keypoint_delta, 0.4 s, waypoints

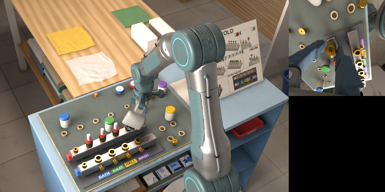R 41 1072 946, -1 100 -1, -7 -1 -100, 36. Base. Camera 1172, 4 70 71, 100 -5 0

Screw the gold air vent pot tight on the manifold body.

R512500505458501483547501518 B500500500
